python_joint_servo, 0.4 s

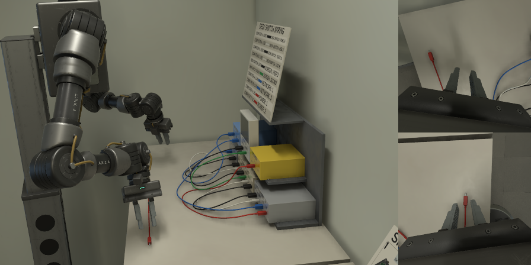R joints -25 35 -27 124 -24 -100 151, 182 -350 856, 2 -42 -91, -100 -4 0, 29. L joints 7 33 -49 116 8 -99 91, 389 275 897, 28 32 -90, 75 -67 0, 25. Torso joints 927. Base. Camera -5 -1502 1486, 29 91 -29, 95 -31 -5
right.servo_j([-0.441, 0.613, -0.464, 2.160, -0.423, -1.744, 2.627])
right.gripper.move(0.029)
left.servo_j([0.117, 0.571, -0.852, 2.026, 0.139, -1.728, 1.592])
left.gripper.move(0.025)
torso.move(0.927)
base.move(0.000, 0.000, 0.000)

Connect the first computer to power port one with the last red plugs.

right.servo_j([-0.441, 0.613, -0.465, 2.161, -0.424, -1.744, 2.628])
left.servo_j([-0.014, 0.658, -0.806, 2.007, 0.258, -1.687, 1.751])
